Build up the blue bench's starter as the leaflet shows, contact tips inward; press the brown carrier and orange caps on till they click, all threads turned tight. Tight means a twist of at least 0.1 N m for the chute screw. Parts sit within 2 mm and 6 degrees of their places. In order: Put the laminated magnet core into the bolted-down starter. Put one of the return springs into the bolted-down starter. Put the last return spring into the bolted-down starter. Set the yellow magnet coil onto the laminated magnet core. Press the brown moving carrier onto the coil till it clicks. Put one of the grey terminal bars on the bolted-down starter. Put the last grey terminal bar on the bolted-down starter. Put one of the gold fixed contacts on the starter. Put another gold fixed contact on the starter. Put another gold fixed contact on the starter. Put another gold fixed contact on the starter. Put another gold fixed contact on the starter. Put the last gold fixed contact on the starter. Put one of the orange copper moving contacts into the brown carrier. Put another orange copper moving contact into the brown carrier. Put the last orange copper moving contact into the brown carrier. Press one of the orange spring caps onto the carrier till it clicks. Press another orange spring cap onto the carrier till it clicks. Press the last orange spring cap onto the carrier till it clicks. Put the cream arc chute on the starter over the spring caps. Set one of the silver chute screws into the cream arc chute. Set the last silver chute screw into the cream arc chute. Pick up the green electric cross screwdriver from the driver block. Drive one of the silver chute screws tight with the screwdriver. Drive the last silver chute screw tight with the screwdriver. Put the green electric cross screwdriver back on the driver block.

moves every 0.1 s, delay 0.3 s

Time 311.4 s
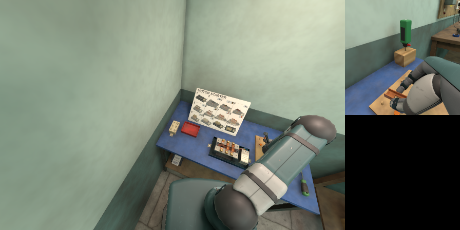C551 R668705360507575566600498492005t516532624i516559625m507545566e609586308

R448500505500492501500
R448500503500492500500
R448500500500492500500
R448501497500492500500
R448501495500492500500
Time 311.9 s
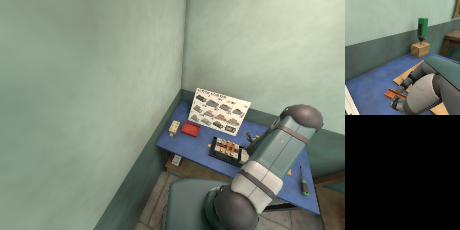C551 R637705364496575566600498508005t516532624i516559625m507544564e601582315

R448500492500492501500
R449501490500492501500
R453505489501492500500
R459509489501493500500
R475506493
